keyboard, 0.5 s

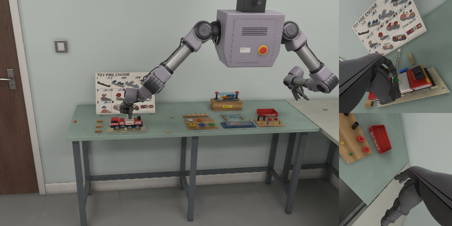R 898 742 2047, 63 76 -15, -14 30 94, 96, tips 15 -12 123, 26 105 124, 5 106 125, -16 106 122, -40 102 103. L -239 851 1919, 0 100 0, 37 0 -93, 2, tips 15 -33 108, 22 -57 109, 5 -45 63, -12 -43 55, -28 -40 51. Base. Camera 934, 1 39 92, 100 -2 0

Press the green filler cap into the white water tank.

L> f4 s1 x2
